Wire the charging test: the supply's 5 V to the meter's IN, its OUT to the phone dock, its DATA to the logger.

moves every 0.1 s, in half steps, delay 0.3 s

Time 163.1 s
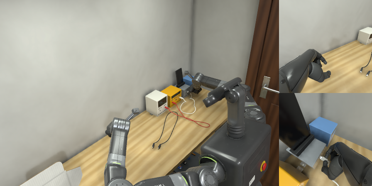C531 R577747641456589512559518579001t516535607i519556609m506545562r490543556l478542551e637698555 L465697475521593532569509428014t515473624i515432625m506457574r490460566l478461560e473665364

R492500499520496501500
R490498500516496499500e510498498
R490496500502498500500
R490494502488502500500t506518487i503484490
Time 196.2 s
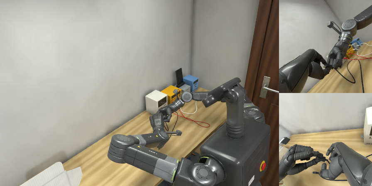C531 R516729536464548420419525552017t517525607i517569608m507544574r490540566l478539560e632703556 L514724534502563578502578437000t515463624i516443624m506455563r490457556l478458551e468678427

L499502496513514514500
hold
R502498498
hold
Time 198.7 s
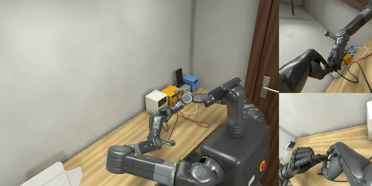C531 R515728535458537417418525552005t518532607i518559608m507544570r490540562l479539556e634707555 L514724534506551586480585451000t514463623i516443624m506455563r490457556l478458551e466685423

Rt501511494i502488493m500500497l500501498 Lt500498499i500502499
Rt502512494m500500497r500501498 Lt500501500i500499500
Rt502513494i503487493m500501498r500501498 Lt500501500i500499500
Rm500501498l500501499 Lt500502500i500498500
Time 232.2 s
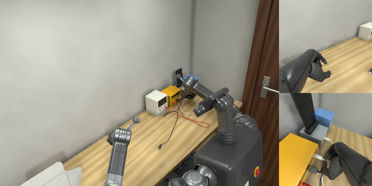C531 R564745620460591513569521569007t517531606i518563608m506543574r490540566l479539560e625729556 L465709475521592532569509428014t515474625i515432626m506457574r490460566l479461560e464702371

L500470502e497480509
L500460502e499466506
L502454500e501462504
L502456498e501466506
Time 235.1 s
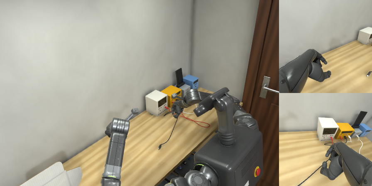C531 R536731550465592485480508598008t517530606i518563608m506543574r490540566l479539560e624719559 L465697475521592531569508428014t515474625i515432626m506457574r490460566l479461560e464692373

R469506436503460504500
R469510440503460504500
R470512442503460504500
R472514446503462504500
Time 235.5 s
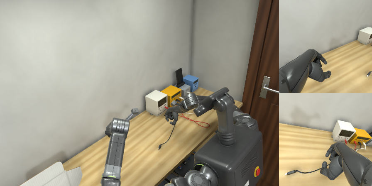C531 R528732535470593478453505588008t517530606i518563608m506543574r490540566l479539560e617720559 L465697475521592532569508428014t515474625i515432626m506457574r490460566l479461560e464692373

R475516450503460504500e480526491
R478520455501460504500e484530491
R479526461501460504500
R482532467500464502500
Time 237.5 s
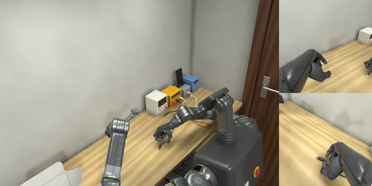C531 R515749512484593466410500543008t517530606i518563608m506543574r490540566l479539560e610734554 L465697475522592532569508428014t515474625i515432626m506457574r490460566l479461560e464692373

R500514502
R502508502
hold
R502500500
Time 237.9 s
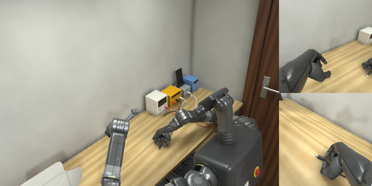C531 R514754513484593466410500543008t517530606i518563608m506543574r490540566l479539560e610736553 L465697475522592532569508428014t515474625i515432626m506457574r490460566l479461560e464692373

Rt500503500i500498500
Rt500505500i500495500
hold
Ri500495500
Rt500502500i500495500
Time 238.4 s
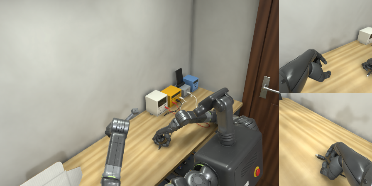C531 R514755513484593466410500543008t517530606i518563608m506543574r490540566l479539560e611737553 L465697475522592532569508428014t515474625i515432626m506457574r490460566l479461560e464692373

Ri500495500
Rt500502500i500495500
Rt500502500i500499500
Rt500503500
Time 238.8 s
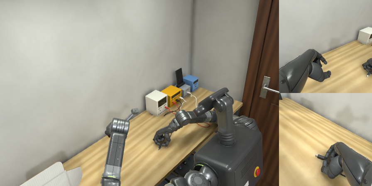C531 R514755513484593466410500543000t517535606i518557608m506543574r490540566l479539560e611737553 L465697475522592532569508428014t515474625i515432626m506457574r490460566l479461560e464692373

Rt500500499i500498499
Rt501502498i501494497m500501499r500500499l500501499
Rt501505497i501492496m500500497r500500497l501500497
Rt501507497i501492496
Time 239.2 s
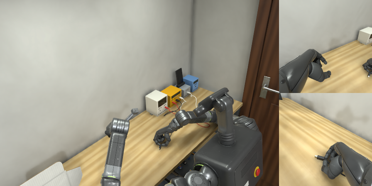C531 R514755513484593466410500543000t517537607i519555609m506543574r490540566l479539560e611737553 L465697475522592532569508428014t515474625i515432626m506457574r490460566l479461560e464692373

Rm500500497r500500497l501500497
Ri502492496m500500497r500500497l501500497
Rm500500497
Rt501508496m500500497r500500497l500500498
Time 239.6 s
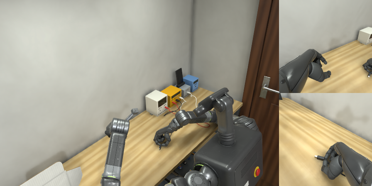C531 R514755513484593466410500543000t517536606i519554608m506543571r490540563l479539557e611737553 L465697475522592532569508428014t515474625i515432626m506457574r490460566l479461560e464692373

Rt501507497m500500497r500501497l500500498
R502494500t501504498i499497498m500500497 L507498503
R502470502500504500500l500501499 L517498517
R503444504500508500500m500501499r499502499 L532498535502498502500
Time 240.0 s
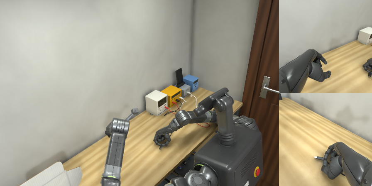C531 R514755513484593466410500543000t517536607i521552608m506543568r490540560l479539554e611737553 L465697475522592532569508428014t515474625i515432626m506457574r490460566l479461560e464692373

R504424513494516503500i500496498l500502500 L552500554
R508422521489524506500e496466513 L567500568502496500500
R509436527481526509500e514478510 L572502577502494500500
R509454529476524514500 L575504578502494502500
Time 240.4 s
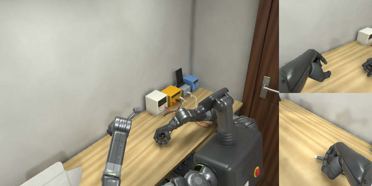C531 R514750513483593466411500545000t517536607i519553608m507544565r490541558l479540553e609735554 L468697479521592532570509429014t515474625i515432626m506457574r490460566l479461560e463691376

R507468529472520517500t501505498 L574508576502494502500
R507476531473518519500 L574510574502494502500e505474599
R508480533473518521500 L572512573502494502500e510474594
R508484537472516523500i501495498l500500499 L572514573502494502500e517476597
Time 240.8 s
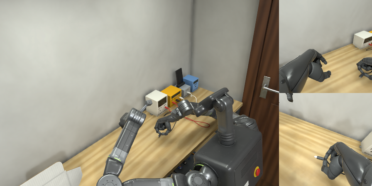C531 R514737518471587459420501560000t517536607i519553608m507544565r490542558l478541553e611731555 L481698494520592534572510431014t515474625i515432626m506457574r490460566l479461560e460687393

R509486543474516523500t501505497m500500499r500500499 L570518573502494502500
R509490551474516523500i501495497 L568526574502494502500
R510490559477512522500t501506497 L563534572504494501500
R510494559483510517500i501495497m500501499r500501499 L560542567502494502500e534506590
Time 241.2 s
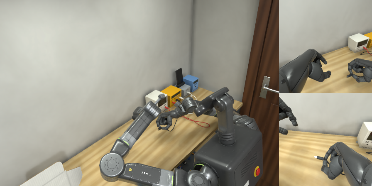C531 R515732526451569447429503570000t517536607i519552608m507544565r490542558l478541552e625736553 L498701512517592536575512435014t515474625i515432626m506457574r490460566l479461560e464681419

R506496537492506510500l500501499 L543542549502496500500e527508564
R502496512497502505500t501507497m500501499 L526536532502498500500
Ri501494497 L510522512
Rm500500499r500500499
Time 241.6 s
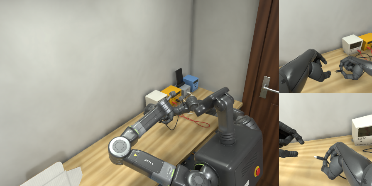C531 R517730538438554443434505575000t517536607i519552608m507545564r490543557l478541552e634738551 L511709527515591538578513438014t515474625i515432626m506457574r490460566l479461560e470682437

hold
hold
hold
hold
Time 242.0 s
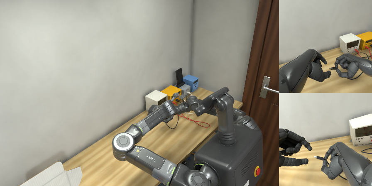C531 R517730538437553442434504575000t517536607i519552608m507545563r490543556l478542551e634738551 L513713530515591538578513439014t515474625i515432626m506457574r490460566l479461560e471683439

R499498496
R497498494t501508496 L497498496
Ri501494496
hold
Ri501493496
hold
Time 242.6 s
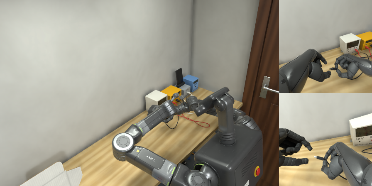C531 R516730538437553442434504575000t517536607i519552608m507545563r490543556l478542551e634738551 L513713530515591538578513439014t515474625i515432626m506457574r490460566l479461560e471683439

Le504484497
Le508458490
Rt501509496 Le513436483
Le521428482
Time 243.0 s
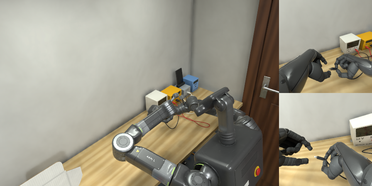C531 R516730538437553442434504575000t517536607i519552608m507545563r490543556l478542551e634738551 L513714530515591538578513439014t515474625i515432626m506457574r490460566l479461560e471682439

Le523428480
Le528434485
Le534432486
Le532444488
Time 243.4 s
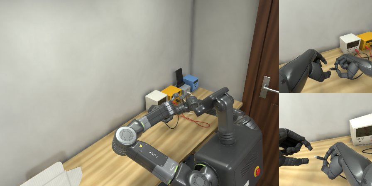C531 R516730538437553442434504575000t517536607i519552608m507545563r490543556l478542551e634738551 L513714530515591539578513439014t515474625i515432626m506457574r490460566l479461560e473671436

L500496498
hold
hold
hold
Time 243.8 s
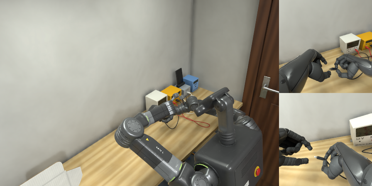C531 R516730538437553442434504575000t517536607i519552608m507545563r490543556l478542551e634738551 L513714530515591538578513439014t515474625i515432626m506457574r490460566l479461560e479658433

L502504498507506507500
L502512500514514512500
L500516502517518513500
L500516502517518513500
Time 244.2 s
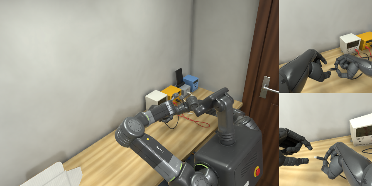C531 R516730538437553442434504575000t517536607i519552608m507545563r490543556l478542551e634738551 L513714530514591540577516438014t515474625i515432626m506457574r490460566l479461560e480658432

L502516502517518515500e485518496
L502518502517518515500t500497500i500504500
L503520506517518513500t500495499i500505499r500500499l500500499
L503528508514518512500t500498500i500503500l500500499
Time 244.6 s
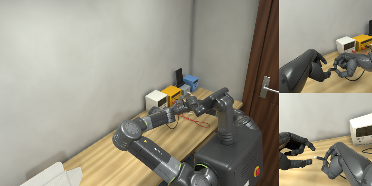C531 R516730538437553442434504575000t517536607i519552608m507545563r490543556l478542551e634738551 L513718531511587548566530431014t515474625i515432626m506457574r490460566l479461560e476662431

L503522508510512508500l500499500
L501514506505504503500l500500501
L501504504
hold
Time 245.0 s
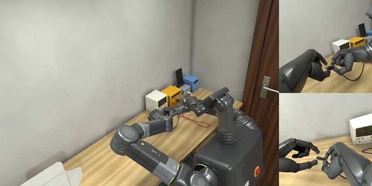C531 R516730538437553442434504575000t517536607i519552608m507545563r490543556l478542551e634738551 L513723534509583555554542427010t515471624i515436626m506457574r490460566l479461559e473668432

hold
Rt501507496 Lt500496500i500504500
Rt501503498i500499498m500500502r500499502l500499501 Lt500494500i500506500
Rt501495500i499509499m500498507r500498506l501498505 Lt500494500i501506500
Rt500492499i498516500m500499510 Lt500494500i501507500
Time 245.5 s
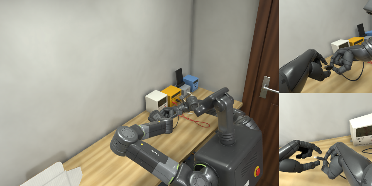C531 R516730538437553442434504575000t517536607i519552608m507545563r490543556l478542551e634738551 L514723534509582556554543428010t515471625i515435626m506457574r490460566l478461560e473669433

Rt500491499i498516500m500499508r500499508 Lt500494500i501507500
Rt500491501i499510500m500500505l500500502 Lt500495500i501507500
Rt500495501i500503500r500499503l500500502 Lt501496498i501505498l500500499
Rr500500501 Lt501491496i501509496m500500498r500500498l500500498
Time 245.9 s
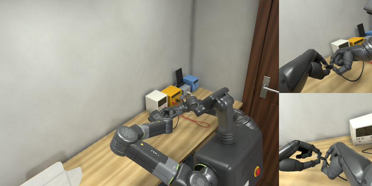C531 R516730538437553442434504575004t518533606i518560607m507543569r490541561l478540555e634738551 L514723534509582556554543428001t515465625i516442626m506457574r490460566l478461560e473669433

Rr500500501l500500502 Lt502485494i502510495m500500497r500500497l501500497
Li501507496m500500497r500500497
Lm500500497r500500497l501499497
R500498498497496496500 Lt502487496i501510496m500500497r500500497
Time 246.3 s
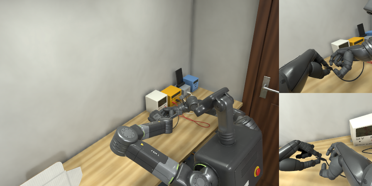C531 R516730538437553442434504575017t517525607i517569608m507543574r490540565l478540557e634738551 L514723534509582556554543428000t515467625i517448626m506456573r490460565l478461559e473669433

R500498498497492494500l501499501
R500498498494488491500 L501498496505504503500t502489497i502512496m500500497r500500497l500500498
R499498496492484487500 L501500496510508508500
R500498498489480486500 L501500494515514516500m500500497r500499497l500499498e489520494
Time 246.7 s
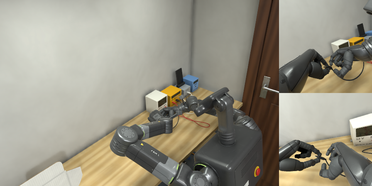C531 R516730538439553441433506574017t517525607i517569608m507543574r490540566l478540559e633738552 L514723534509582556554543428000t515463624i516444626m506456569r490460561l479460555e473669433

R500498498489480486500 L499500496520518521500
R499496496492480487500 L501500494522520523500m500500497l500499498
R495494493492482487500 L501502494522522523500e479538483
R492492491492484489500 L501500494524522524500m500499498r500499499l500499498
